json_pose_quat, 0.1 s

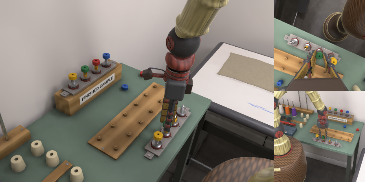R 366 -209 65, 0 0 -100, -47 88 0, 26. Camera 147 349 623, 42 -68 -60, -82 -57 7
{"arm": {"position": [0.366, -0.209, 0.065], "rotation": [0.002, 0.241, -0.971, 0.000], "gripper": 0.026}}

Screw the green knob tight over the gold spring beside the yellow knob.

{"arm": {"position": [0.366, -0.209, 0.066], "rotation": [0.002, 0.237, -0.972, -0.001], "gripper": 0.037}}
